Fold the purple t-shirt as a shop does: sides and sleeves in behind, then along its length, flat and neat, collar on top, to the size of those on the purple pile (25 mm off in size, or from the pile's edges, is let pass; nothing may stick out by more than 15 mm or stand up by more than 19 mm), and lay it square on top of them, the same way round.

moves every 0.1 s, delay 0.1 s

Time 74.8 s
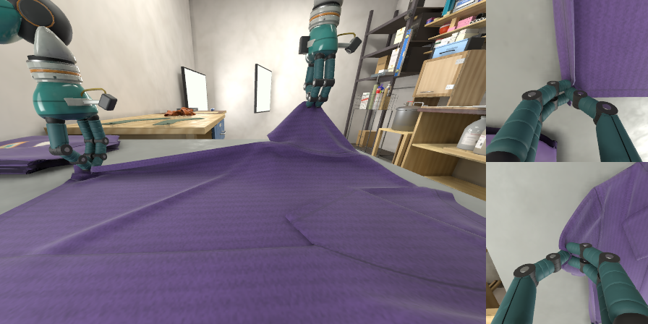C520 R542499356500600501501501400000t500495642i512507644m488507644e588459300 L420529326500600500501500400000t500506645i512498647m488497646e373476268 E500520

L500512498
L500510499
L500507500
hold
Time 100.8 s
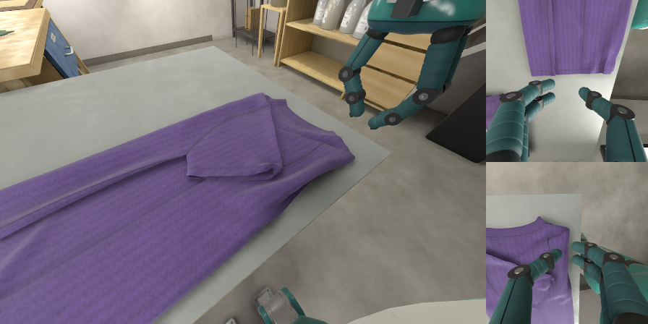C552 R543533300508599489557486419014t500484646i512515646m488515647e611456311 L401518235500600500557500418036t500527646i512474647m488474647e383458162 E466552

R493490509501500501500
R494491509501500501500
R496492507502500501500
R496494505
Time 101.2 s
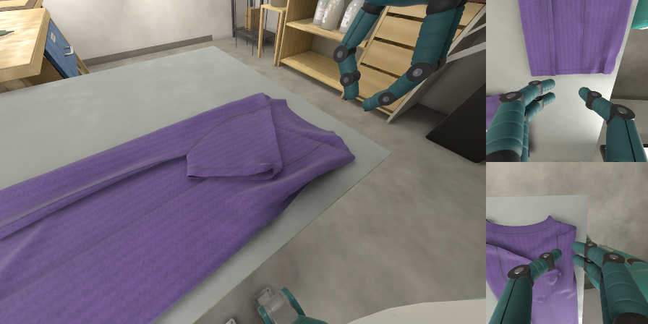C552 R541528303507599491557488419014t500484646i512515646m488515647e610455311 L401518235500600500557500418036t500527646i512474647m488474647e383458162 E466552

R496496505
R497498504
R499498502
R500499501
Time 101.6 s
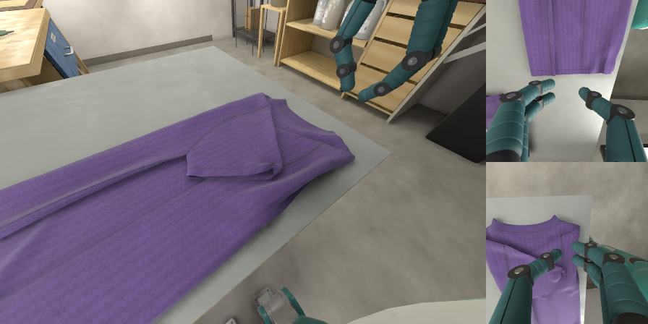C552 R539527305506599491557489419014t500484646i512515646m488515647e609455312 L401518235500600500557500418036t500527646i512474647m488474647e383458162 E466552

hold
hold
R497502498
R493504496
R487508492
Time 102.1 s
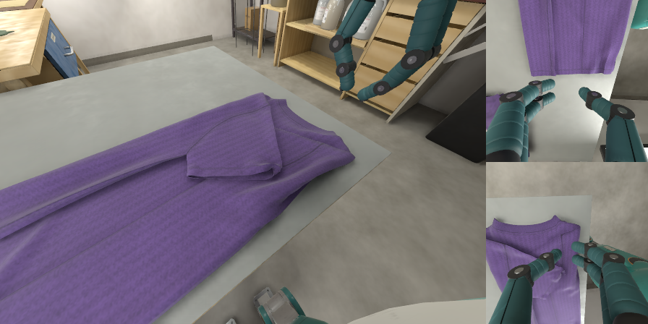C552 R538527305506599491557489419014t500484646i512515646m488515647e608456313 L401518235500600500557500418036t500527646i512474647m488474647e383458162 E466552

R482512489
R478514487
R476514486499500500500
R475515486
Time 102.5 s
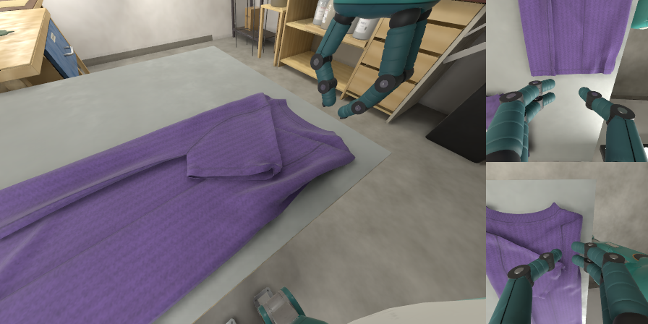C552 R530532300506599491557489419014t500484646i512515646m488515647e598466319 L401518235500600500557500418036t500527646i512474647m488474647e383458162 E466552

R476515486499500499500
R476515486
R477515486
R478514487500500500500
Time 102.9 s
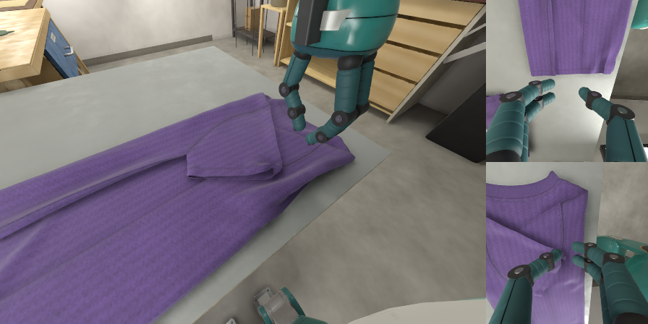C552 R521538295508599490557487419014t500484646i512515646m488515647e588474322 L401518235500600500557500418036t500527646i512474647m488474647e383458162 E466552

R479513488
R485509491
R491506494499500500500
R496504497
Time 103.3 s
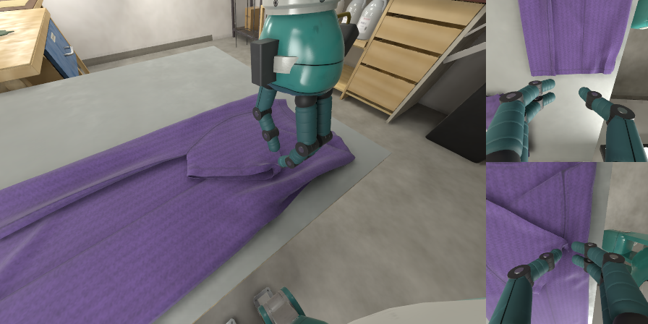C552 R513543290508599490557487419014t500484646i512515646m488515647e577483324 L401518235500600500557500418036t500527646i512474647m488474647e383458162 E466552

R499504499
R500506500
R500508500
R500509500
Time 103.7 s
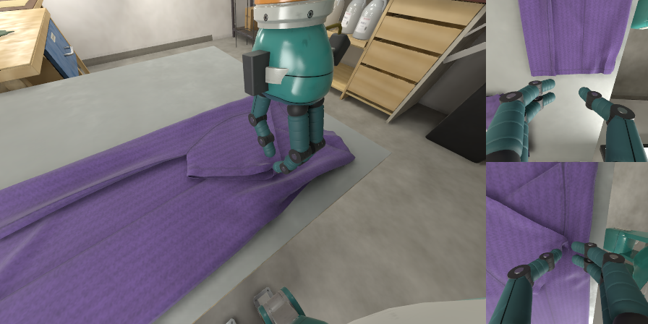C552 R512546289508599489557486419014t500484646i512515646m488515647e577484323 L401518235500600500557500418036t500527646i512474647m488474647e383458162 E466552

R500509500
R501509499499500499500
R502508497498500498500
R505505493498500498500
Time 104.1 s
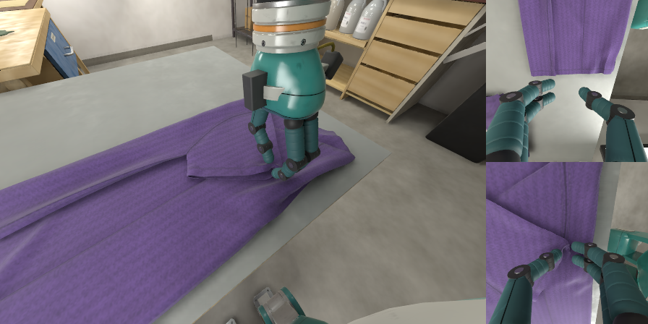C552 R512550289509599488557485419014t500484646i512515646m488515647e576486323 L401518235500600500557500418036t500527646i512474647m488474647e383458162 E466552

R508502488498500499500
R510501486498500499500
R510501487498500499500
R510501487498500499500
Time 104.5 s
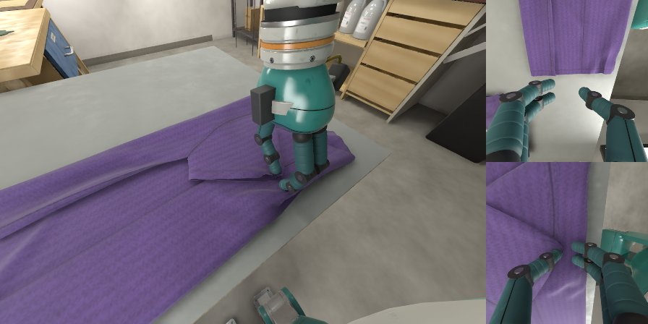C552 R515551285511598485557482420014t500484646i512515646m488515647e577487322 L401518235500600500557500418036t500527646i512474647m488474647e383458162 E466552

R509501486498500499500
R509501486498500498500
R509500486498500498500
R510499487498500498500
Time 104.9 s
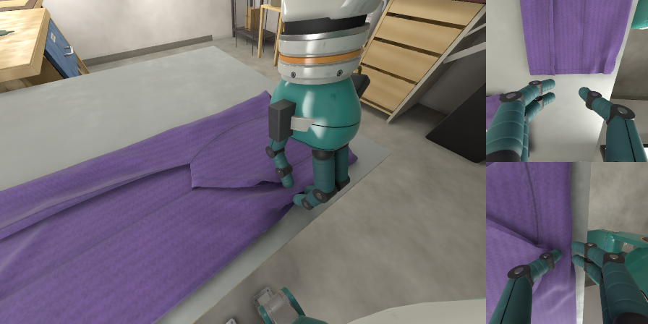C552 R520551278513598482556478420014t500484646i512515646m488515647e579489321 L401518235500600500557500418036t500527646i512474647m488474647e383458162 E466552

R510498487498500498500
R507495491498500499500
R503491496
R499486501499500500500
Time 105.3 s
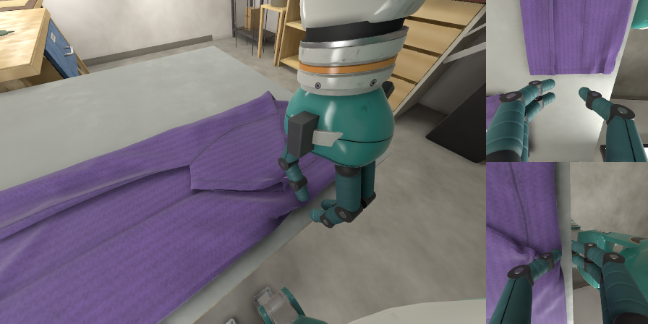C552 R523550274515597480556475421015t500483646i512515646m488515647e580489321 L401518235500600500557500418036t500527646i512474647m488474647e383458162 E466552

R497484504t500501500
R495484506
R495485506
R495485507
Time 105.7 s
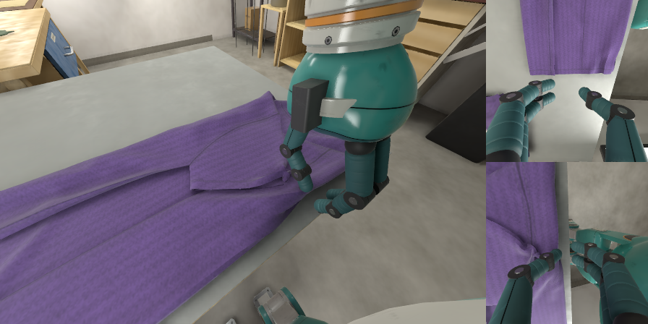C552 R522543275514597479556475421014t500484646i512515646m488515647e579484323 L401518235500600500557500418036t500527646i512474647m488474647e383458162 E466552

R496486507
R496486507501500500500
R495486507
R495486506
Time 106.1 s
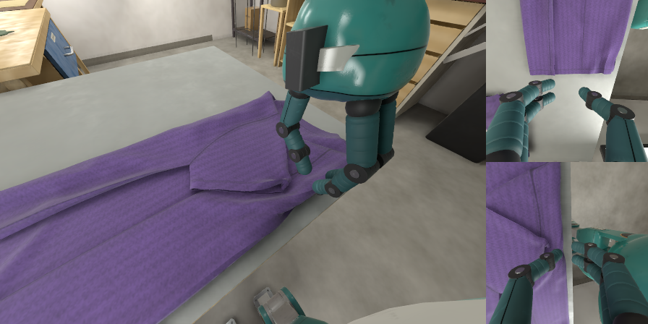C552 R520537278514597480556475421014t500484646i512515646m488515647e578481324 L401518235500600500557500418036t500527646i512474647m488474647e383458162 E466552

R495486506501500501500
R495486507
R495486508
R495488508501500500500
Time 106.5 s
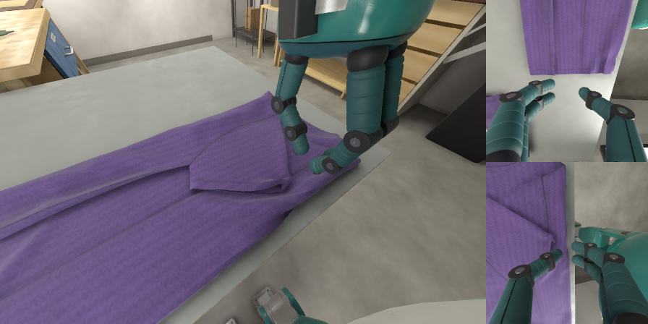C552 R518531280513597481556477420014t500484646i512515646m488515647e577477325 L401518235500600500557500418036t500527646i512474647m488474647e383458162 E466552

R495489507501500501500
R496490506501500501500
R497491505
R497493504501500500500
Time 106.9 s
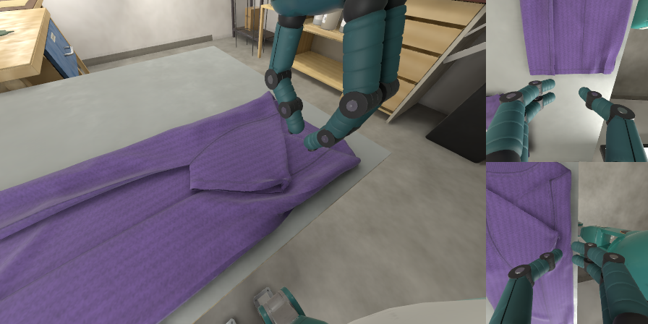C552 R516526284512598482556479420014t500484646i512515646m488515647e576473326 L401518235500600500557500418036t500527646i512474647m488474647e383458162 E466552

R497495503
R498497502
R499498502
hold
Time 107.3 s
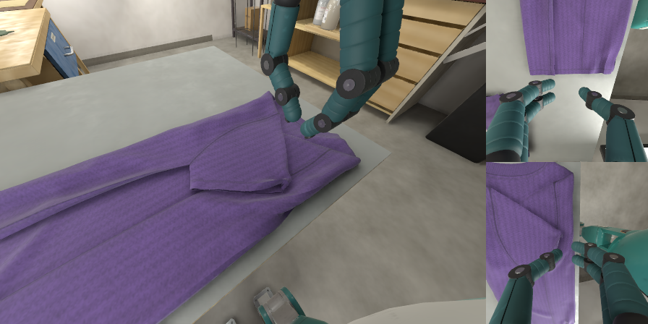C552 R515524285512598483556479420014t500484646i512515646m488515647e575472326 L401518235500600500557500418036t500527646i512474647m488474647e383458162 E466552

R500500500501500501500
hold
R500500500500500500500
hold
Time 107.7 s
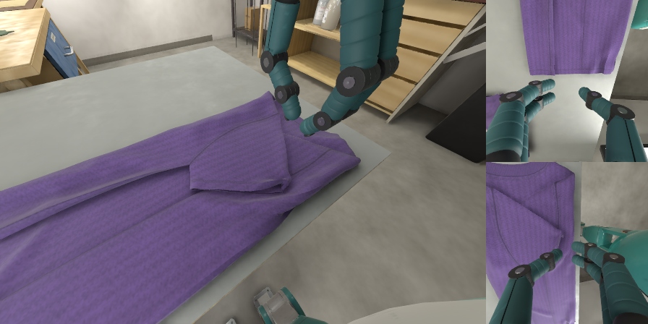C552 R515524285512598484556480420014t500484646i512515646m488515647e575472326 L401518235500600500557500418036t500527646i512474647m488474647e383458162 E466552

hold
R500501503
R500502507501500501500
R501505513
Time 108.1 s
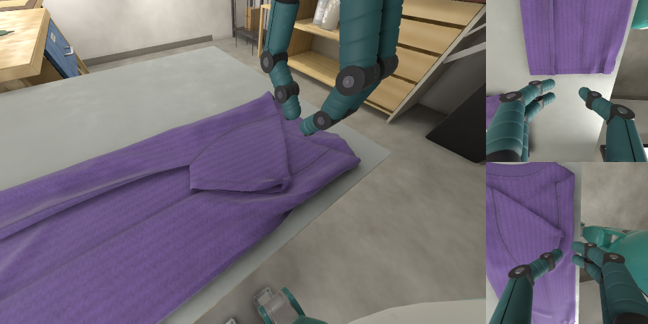C552 R515524286512598484556480420014t500484646i512515646m488515647e576472326 L401518235500600500557500418036t500527646i512474647m488474647e383458162 E466552

R501507518502500501500
R502509524503500502500
R501510529504500503500
R502510531504500503500
